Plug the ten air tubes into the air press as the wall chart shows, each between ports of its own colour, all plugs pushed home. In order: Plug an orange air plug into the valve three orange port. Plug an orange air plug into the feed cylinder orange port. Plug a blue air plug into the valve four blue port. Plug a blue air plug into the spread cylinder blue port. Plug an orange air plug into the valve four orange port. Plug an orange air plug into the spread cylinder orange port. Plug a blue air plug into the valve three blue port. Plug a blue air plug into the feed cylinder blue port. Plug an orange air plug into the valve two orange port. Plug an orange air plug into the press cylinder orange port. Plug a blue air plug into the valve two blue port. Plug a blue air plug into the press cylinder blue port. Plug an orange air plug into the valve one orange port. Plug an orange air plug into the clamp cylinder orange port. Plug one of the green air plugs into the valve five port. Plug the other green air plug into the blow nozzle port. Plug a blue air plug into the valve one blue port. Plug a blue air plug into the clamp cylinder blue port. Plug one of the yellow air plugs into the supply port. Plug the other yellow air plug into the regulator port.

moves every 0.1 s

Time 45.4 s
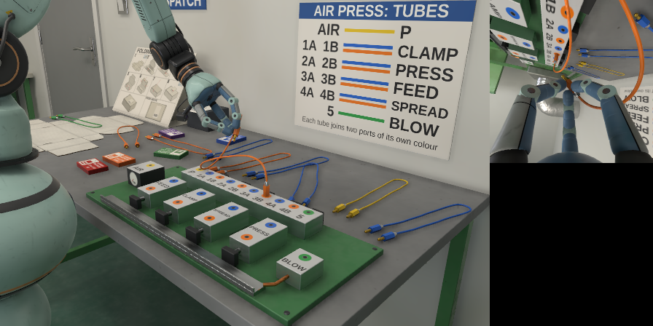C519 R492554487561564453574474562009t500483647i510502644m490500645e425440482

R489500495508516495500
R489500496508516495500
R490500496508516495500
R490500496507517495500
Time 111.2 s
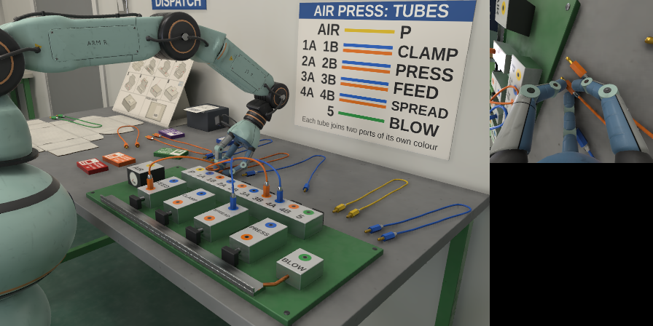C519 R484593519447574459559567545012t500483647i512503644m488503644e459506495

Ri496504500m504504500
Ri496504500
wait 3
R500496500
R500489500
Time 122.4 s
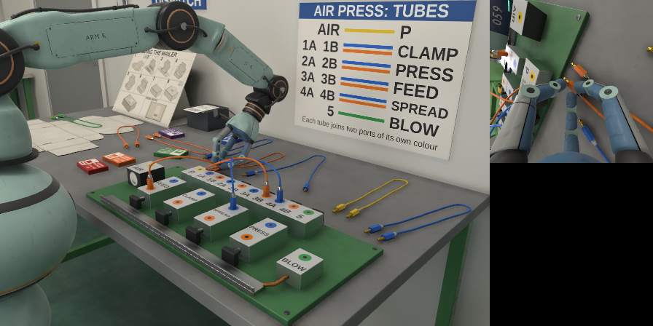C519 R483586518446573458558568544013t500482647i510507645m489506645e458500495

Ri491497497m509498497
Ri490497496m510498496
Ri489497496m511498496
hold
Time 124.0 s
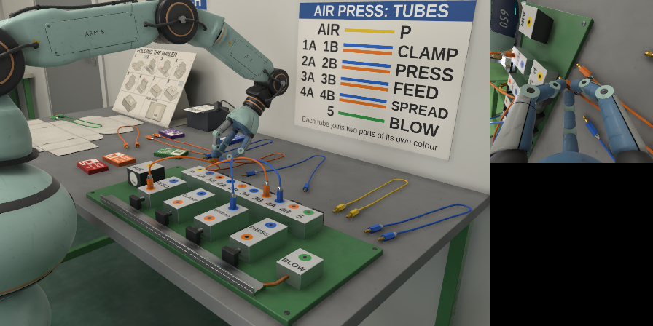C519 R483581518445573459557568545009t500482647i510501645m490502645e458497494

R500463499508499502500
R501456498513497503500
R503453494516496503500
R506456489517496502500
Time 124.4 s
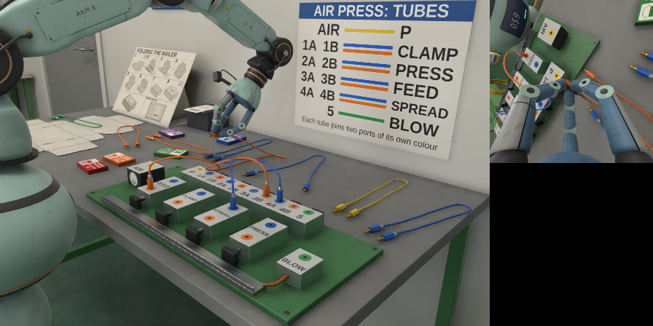C519 R484562516444578472553559561009t500482647i510501645m490502645e456478489

R510461482517496502500
R513467475517496502500
R516473471517496501500
R517477470517496501500
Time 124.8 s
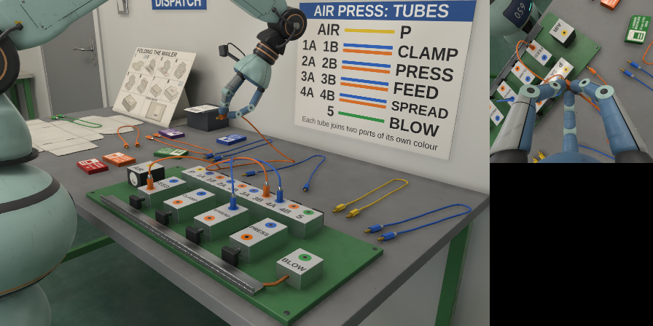C519 R490548506444582491548541578009t500482647i510501645m490502645e455462476

R517480469517495500500
R517483468517495499500
R517485468516496499500
R517486468516496498500
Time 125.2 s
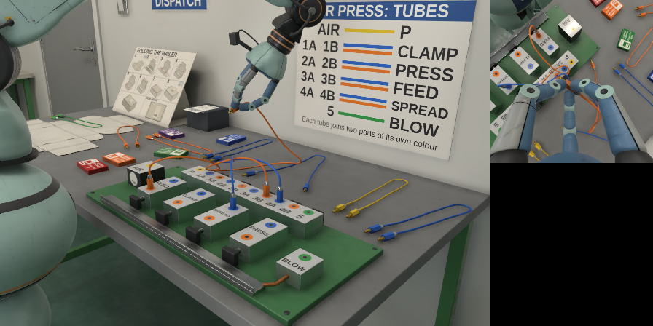C519 R497541492445583509542519589009t500482647i510501645m490502645e456455464

R517486469517495497500
R517487468517495496500
R517488468516495496500
R516488469516495495500
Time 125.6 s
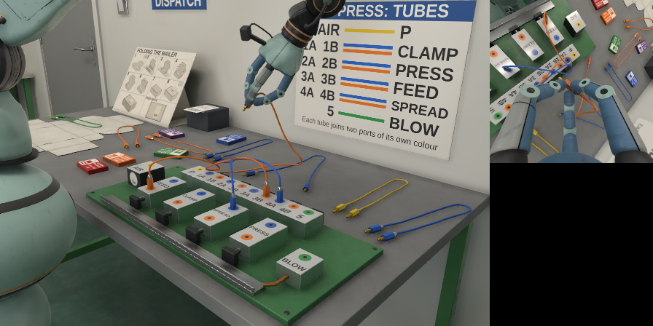C519 R505535478449582526535492593009t500482647i510501645m490502645e457452452

R516489469517496495500
R516488469516496495500
R517489468516496494500
R517491468516496493500
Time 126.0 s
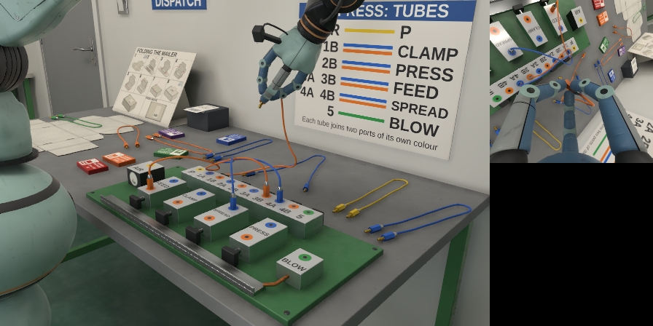C519 R512530465454578543528466590009t500482647i510501645m490502645e459452441

R518493466516496492500
R518495466515497492500
R518499466515497491500
R517506467515497491500
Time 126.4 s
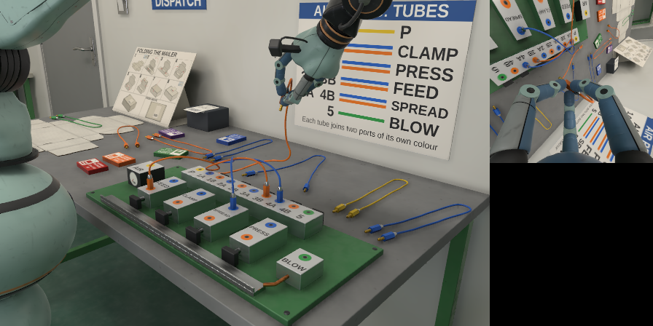C519 R521529450462571559517442580009t500482647i510501645m490502645e463456429

R514519471515498491500
R510530478515498490500
R505539486514498489500
R501544493514498489500
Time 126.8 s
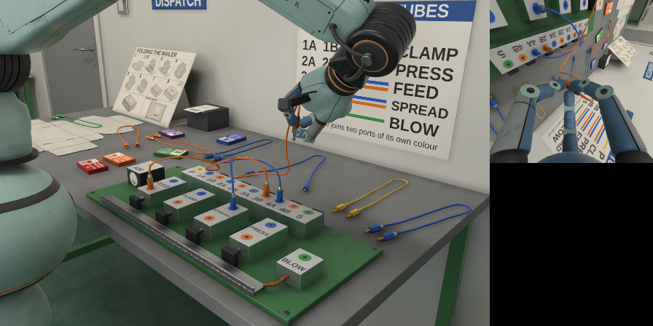C519 R525543442469561573503424565009t500482647i510501645m490502645e468466420

R500547497513499489500
R500549498512500489500
R500545498510500491500
R499538498506500493500
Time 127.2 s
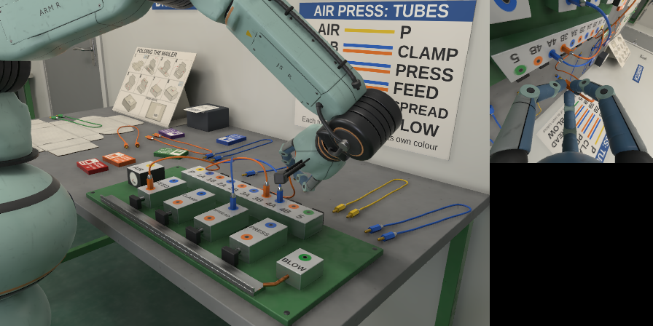C519 R525563441477552582491415551009t500482647i510501645m490502645e473478414

R499531499503500496500
R499525500
R500514501
hold
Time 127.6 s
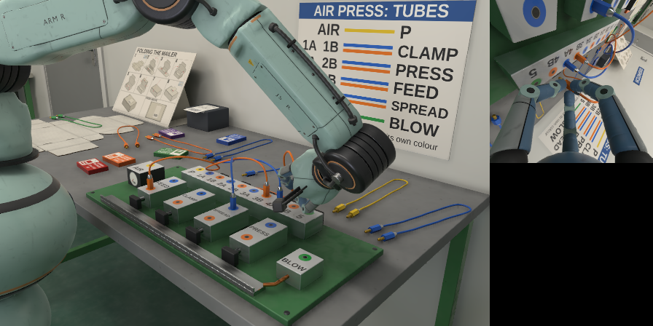C519 R525571441478551583489414550009t500482647i510501645m490502645e475485412

R500500500
hold
hold
R500503501
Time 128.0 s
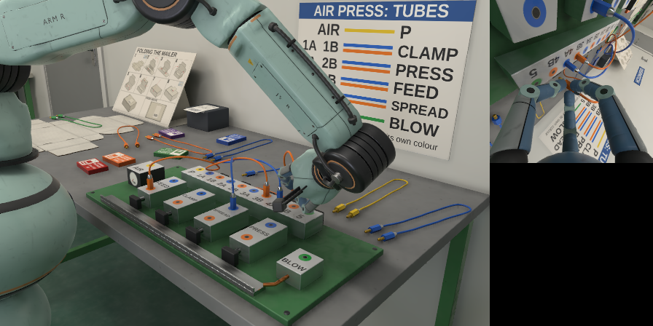C519 R525571441478551583489414550009t500482647i510501645m490502645e475485412

R500506501501500501500
R500507500
R500506500
R500505500
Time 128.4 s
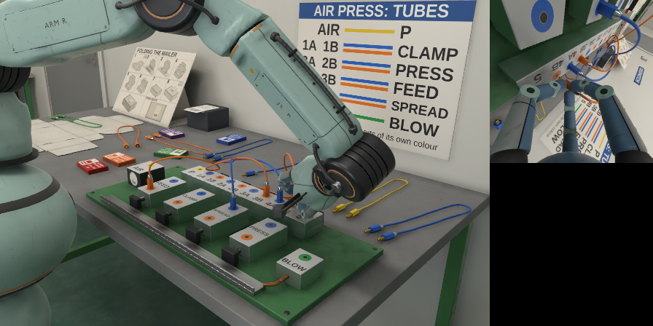C519 R525574442477550584490413549009t500482647i510501645m490502645e476488412

R499505500
R499505500
R500504500499500500500
R500502500494500499500
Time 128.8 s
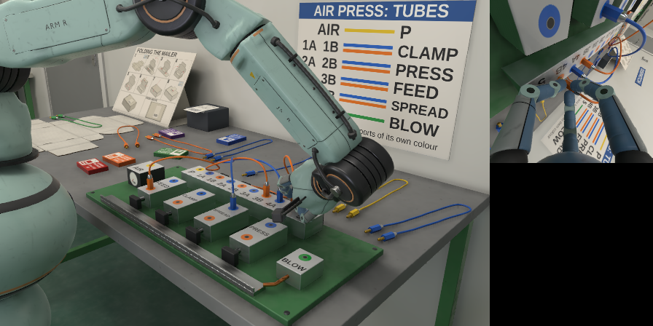C519 R525576441477551583490414550009t500482647i509502645m490502645e476489412

R500500500489500497500
R500499501487500497500
R500500501487500497500
R500500500487500496500
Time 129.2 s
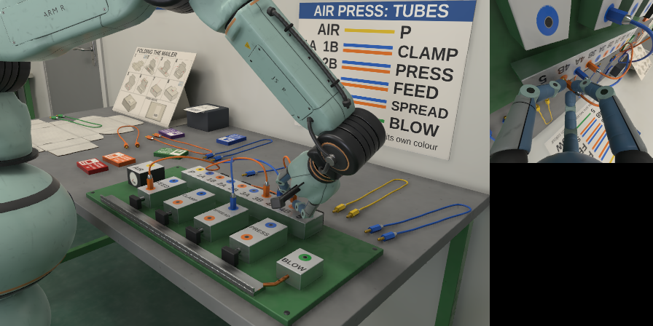C519 R525576442481567572486426565010t500482647i509503646m490504645e474480417

R500500500487500496500
R500503500492500498500
R500507499
hold
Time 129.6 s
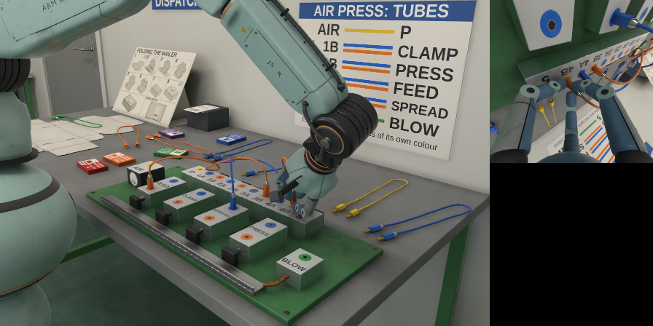C519 R525577441483574565484433572011t500482647i510504646m490506646e473475420

hold
hold
R501501500i489497494m511496494
R501499500i496499498m504499498
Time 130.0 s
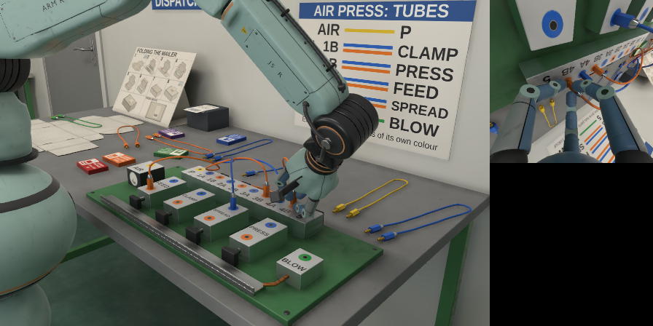C519 R525577441482574565484433572011t500482647i510504646m490506646e473475419

R500498500t500499500i501501500m499501500
R500498500t500496500i503502500m497502500
R500496502497500499500i504503500m496503500
R500494503495500499500t500498500
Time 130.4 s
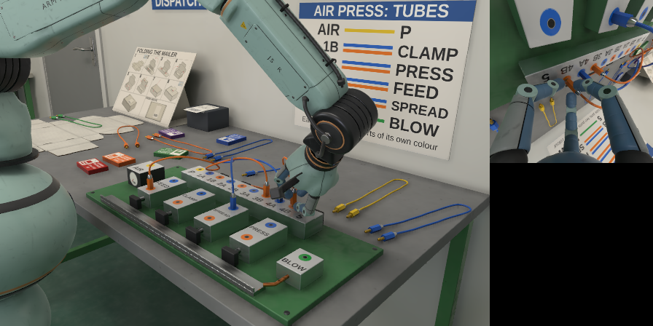C519 R525576441483576563483435574017t500479647i513505646m487507646e472474420

R499493503494500499500i505503500m497502500
R499494503495500498500t500501500i504503500
R500495502497500498500m498501501
Ri501502501m498501501
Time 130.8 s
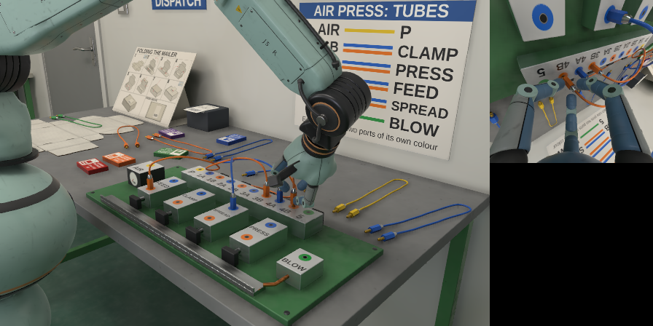C519 R525574442485580558482440578022t500480647i517508646m485509646e470468423

Rm498501501
hold
Rt500505500i492496501m507496501
Ri485492492m515492492
Ri485492492m515492492
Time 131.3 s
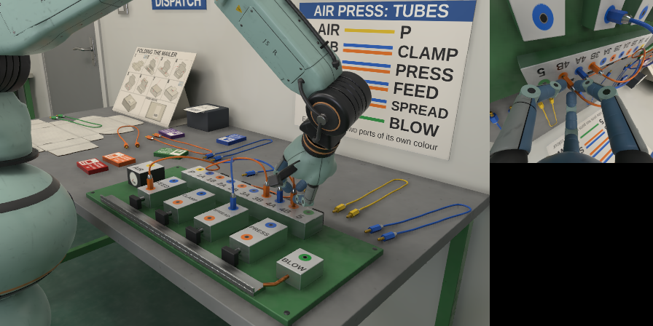C519 R525574442485580558482440578009t500484647i509505645m491505645e470468423

Ri485492491m514492491
Ri485494490m515494490
Ri484496490m516495490
Rm515497491
